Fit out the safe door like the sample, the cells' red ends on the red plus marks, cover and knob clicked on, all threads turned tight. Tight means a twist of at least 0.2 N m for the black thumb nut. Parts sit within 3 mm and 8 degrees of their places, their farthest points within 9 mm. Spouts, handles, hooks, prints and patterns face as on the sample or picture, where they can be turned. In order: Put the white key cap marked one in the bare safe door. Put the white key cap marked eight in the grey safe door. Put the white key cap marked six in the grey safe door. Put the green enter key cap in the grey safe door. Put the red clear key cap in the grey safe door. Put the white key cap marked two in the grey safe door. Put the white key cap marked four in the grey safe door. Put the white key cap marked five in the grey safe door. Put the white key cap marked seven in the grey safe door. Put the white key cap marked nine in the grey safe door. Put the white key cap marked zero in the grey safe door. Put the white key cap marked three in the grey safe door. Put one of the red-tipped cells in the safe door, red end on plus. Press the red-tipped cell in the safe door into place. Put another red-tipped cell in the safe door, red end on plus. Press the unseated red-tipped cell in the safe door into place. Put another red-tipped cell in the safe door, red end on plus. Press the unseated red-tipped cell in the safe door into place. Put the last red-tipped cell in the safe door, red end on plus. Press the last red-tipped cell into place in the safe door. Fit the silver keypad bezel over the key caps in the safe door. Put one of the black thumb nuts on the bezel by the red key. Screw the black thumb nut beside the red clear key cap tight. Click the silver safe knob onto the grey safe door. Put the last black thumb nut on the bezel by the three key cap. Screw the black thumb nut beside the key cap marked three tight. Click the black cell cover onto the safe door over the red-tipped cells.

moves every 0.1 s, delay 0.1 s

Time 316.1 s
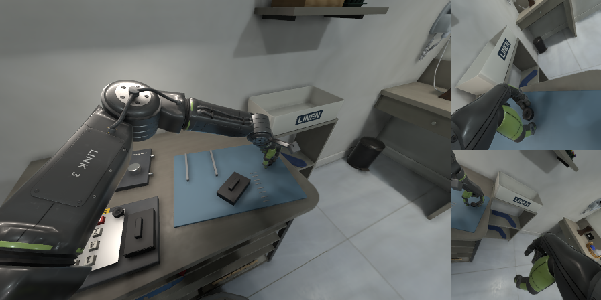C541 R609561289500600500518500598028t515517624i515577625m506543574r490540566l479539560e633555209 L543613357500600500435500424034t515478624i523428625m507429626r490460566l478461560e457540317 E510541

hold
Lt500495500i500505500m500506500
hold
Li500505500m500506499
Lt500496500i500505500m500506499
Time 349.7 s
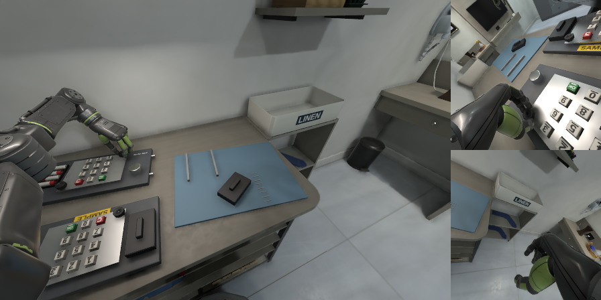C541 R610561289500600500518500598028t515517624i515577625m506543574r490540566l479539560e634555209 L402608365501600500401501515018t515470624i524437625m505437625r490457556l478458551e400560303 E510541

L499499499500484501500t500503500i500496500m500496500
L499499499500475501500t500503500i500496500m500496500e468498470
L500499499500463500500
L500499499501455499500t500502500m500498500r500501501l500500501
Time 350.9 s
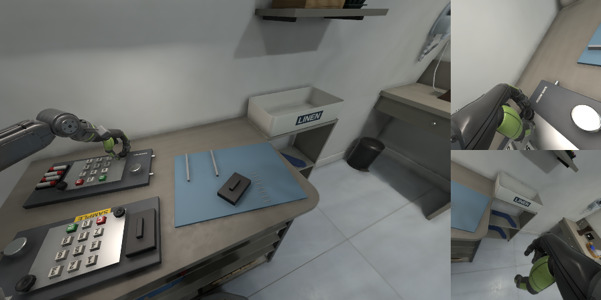C541 R610561289500600500518500598028t515517624i515577625m506543574r490540566l479539560e634556209 L402608365500600500486500401029t515475624i523431625m506431625r490459564l478460558e374559270 E510541

Re500501500 L500500501500457500500r500501501e505496513
L500499501500452500500r500501501
L500498501500447500500l500501501
L500500501500444500500
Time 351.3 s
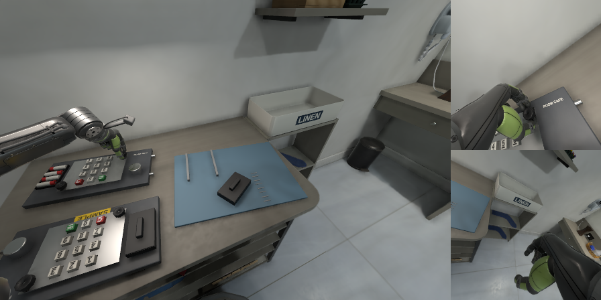C541 R610561289500600500518500598028t515517624i515577625m506543574r490540566l479539560e634556209 L401608365500600500550500414029t515475624i523431625m506431625r490460566l479460559e376557274 E510541

L500500501500442500500e528497543
L500499500499441500500
L500499500499444500500
L501500499499454500500
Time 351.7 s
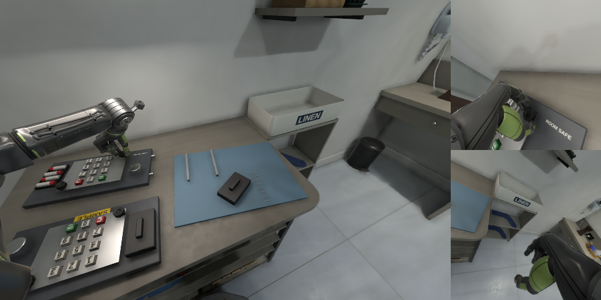C541 R610561289500600500518500598028t515517624i515577625m506543574r490540566l479539560e634555209 L401608365501600501598500481029t515475624i523431625m506431625r490460566l478461559e387557291 E510541

L500500499499468500500e523500522
L500499499499483500500
hold
hold
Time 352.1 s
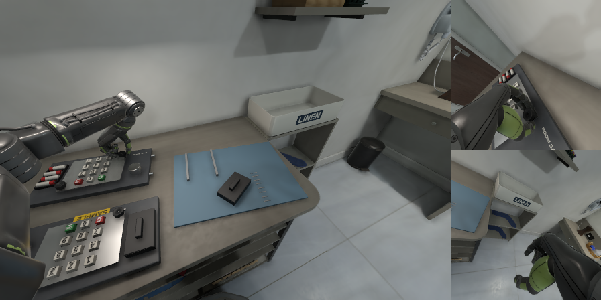C541 R610561289500600500518500598028t515517624i515577625m506543574r490540566l479539560e634555209 L402608365500600500598500520029t515475624i523431625m506431625r490460566l478461559e396557300 E510541

hold
L499500499500503500500t500496500i500503500m500504500
L500500499500504500500
L500499499500503500500t500496500i500503500m500505500
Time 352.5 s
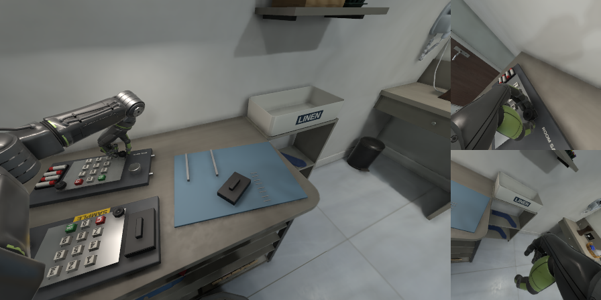C541 R610561289500600500518500598028t515517624i515577625m506543574r490540566l479539560e634555209 L402608365500600500598500518026t515474624i523432625m506433625r490460566l478461559e396557300 E510541

L499499500500503500500t500502500i500503500m500504500
L499499500500511500500t500502500m500499500
L500499499500523500500i500503500m500499500
L500499499500539500500t501489498m500505498r500500499l500500499
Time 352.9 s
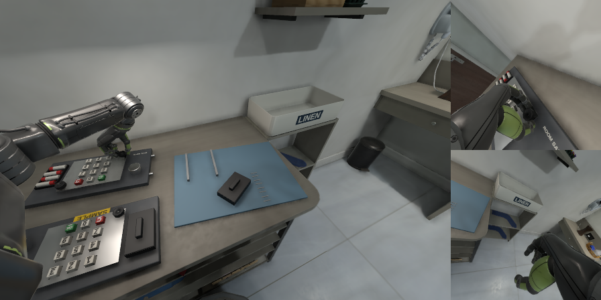C541 R610561289500600500518500598028t515517624i515577625m506543574r490540566l479539560e634555209 L401608365500600500600500505024t515474624i523435625m506435625r490460566l478461559e394557299 E510541

L500499499500551500500t502481495i499506498m500510497r500500497l501500497
L500499499500556500500t502475492i499510496m499512495e469498459
L500499499500557499500t502475491i499511496m499512495r500500497l501499497
L500499499500556499500t502473490i498512496m500513494r500500497
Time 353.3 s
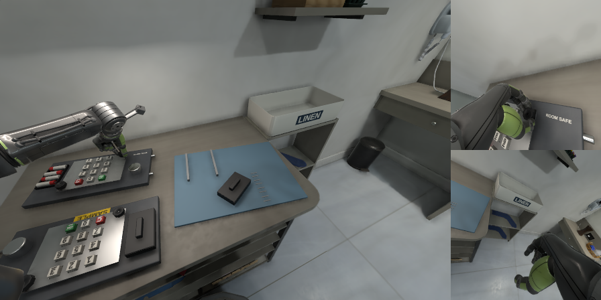C541 R610561289500600500518500598028t515517624i515577625m506543574r490540566l479539560e634555209 L401608365500600500577500436018t516470624i524436625m506437625r491460563l479461557e383557286 E510541

L500499499501554499500t502469487i497515495m500516493l500500498
L500498500501549499500r500500497l500500498
L500498500501544499500l500500498
L500499500500541500500r500499497l500499498
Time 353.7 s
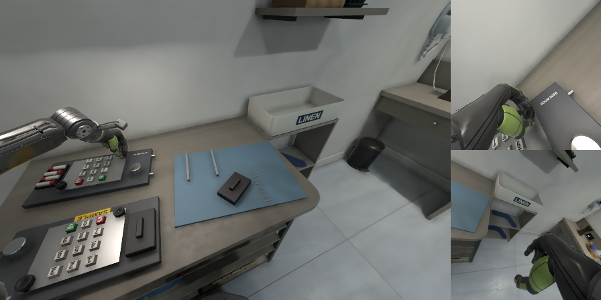C541 R610561289500600500518500598028t515517624i515577625m506543574r490540566l479539560e634555209 L402608365500600500511500401018t516469624i523436625m506437625r491460560l479460554e375558271 E510541

L500499500500539500500t501471488i498515495l500499498
L501498500500539500500t501473488i498514495m500515493r499499498
L501498500500539500500t501474489r499499499l500499499
L500499499500541500500t500475490i499513496m500514494e508499520
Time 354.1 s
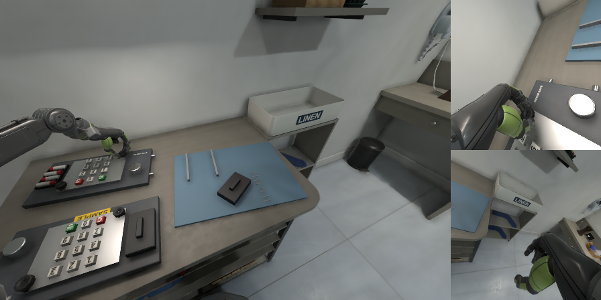C541 R610561289500600500518500598028t515517624i515577625m506543574r490540566l479539560e634555209 L402608365500600499455499411018t516469624i523436625m506437625r490459557l479459552e375558271 E510541

L500498499501544500500r500498499
L501498500500546500500t500474490
L501498500500549500500t501475490
L501498499500549500500
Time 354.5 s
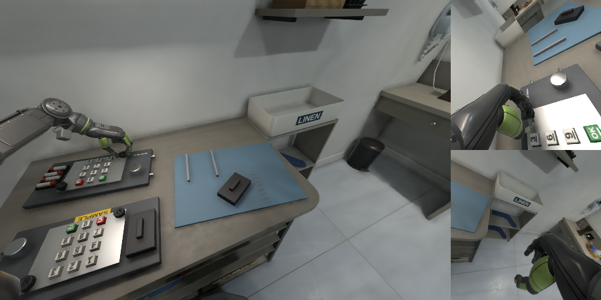C541 R610561289500600500518500598028t515517624i515577625m506543574r490540566l479539560e634556209 L402609365500600500410500457018t515469624i524436625m506437625r490457556l478458551e380560282 E510541

L501499499500543500500t501476491i498511496m500513494
L500498499500534500500
L500498499500520501500t501477492i498510497
hold
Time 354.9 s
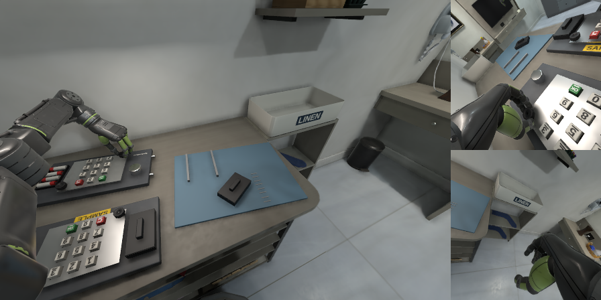C541 R610561289500600500518500598028t515517624i515577625m506543574r490540566l479539560e634556208 L402609365502600500401502513018t515470624i524437625m506437625r490457556l478458551e397560301 E510541

Lt501476491
Lm499512495
Lt501482494i498507497m500509496
L500498499500498500500t500494499i499503499m500503499
L500499499500494500500t500501500i500499500m500499500
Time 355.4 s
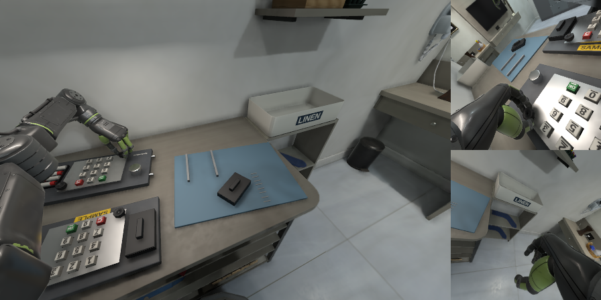C541 R610561289500600500518500598028t515517624i515577625m506543574r490540566l479539560e634556209 L402609365501600500401501515018t515470624i524436625m506437625r490457556l478458551e400560303 E510541

L500499499500487500500t500503500i501497500m500497500
L500499499500478500500t500504500i500496500m500496500e470499473
L499499499500466500500i500497500
L499499498500457500500i500499500r500501502l500501501
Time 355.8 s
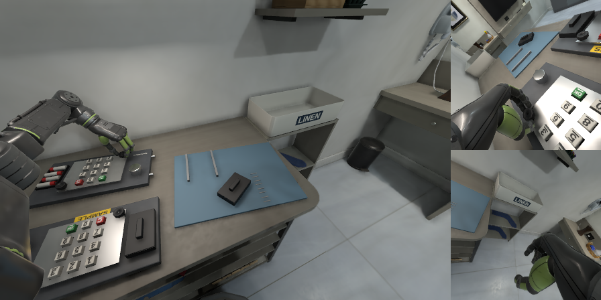C541 R610561289500600500518500598028t515517624i515577625m506543574r490540566l479539560e634556209 L402608365501600500400501496025t514474624i524433625m506433625r490457556l478458551e392560297 E510541

L500498498501452500500i500499500m500499500r500501504
L501499499501451500500r500501503l501502505
L501499499501453499500r500501506l501501504
L501498500501457499500m500499500
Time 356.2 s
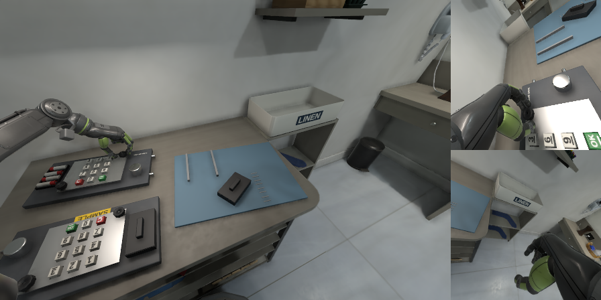C541 R610561289500600500518500598028t515517624i515577625m506543574r490540566l479539560e634556209 L402608365500600499424499435029t514475624i524431625m506431625r490458559l478460553e378560278 E510541

L501498500501459500500r500501505l500500502
L501499500500460500500r500500502
L501500500500460499500r500500502l500500502
L500499500500459500500l500500502
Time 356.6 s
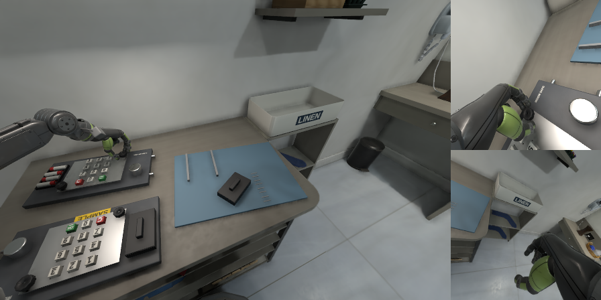C541 R610561289500600500518500598028t515517624i515577625m506543574r490540566l479539560e634556209 L402608365500600500476500403029t514475624i524431625m506431625r490460565l478461557e374559270 E510541

Re500500501 L500499500500456500500e505496512
L500499501500453500500
L500499502500450500500
L500500501500447500500
